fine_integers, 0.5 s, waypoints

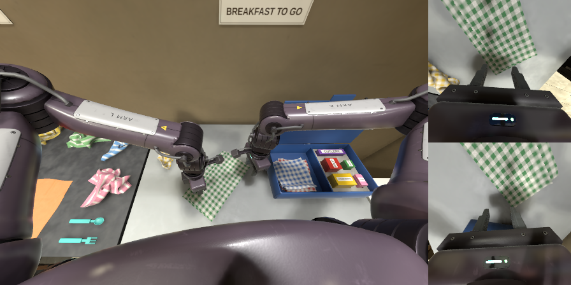R 373 -204 111, 0 0 -100, 99 15 0, 46. L 332 23 111, 0 0 -100, -99 -16 0, 54. Base. Head -8 54. Camera 128 -12 667, 58 -8 -81, -14 -99 0
37271,-20410,11068,20457,23837,-32,4599,33178,2313,11122,23906,-20358,-23,5417,0,0,0,-1400,9414

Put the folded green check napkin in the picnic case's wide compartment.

33453,-15791,9918,26259,17283,-28,4599,39741,299,9971,17252,-26244,58,5417,1,-3,2,-1397,9412
